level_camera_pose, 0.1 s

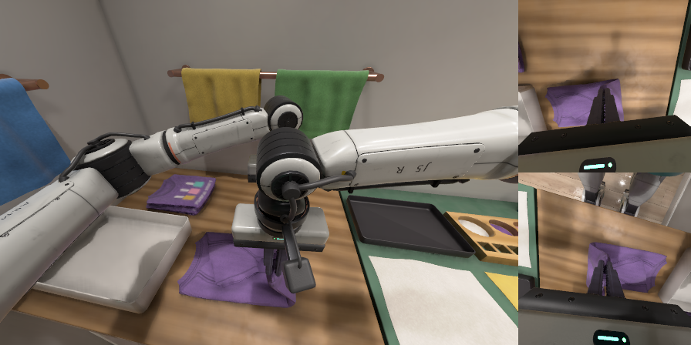R 29 355 178, 0 100 9, -100 0 6, 8. L 41 356 319, 0 100 0, 100 0 -6, 3. Base. Head 10 35. Camera 1258, 0 57 82, 100 0 0
R507589294500600509400500506008 L510589330500600500600500494003 B500500500 E500500

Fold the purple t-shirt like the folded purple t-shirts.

R507589294500600509400500506007 L510589330499600500600500494004 B500500556 E501500
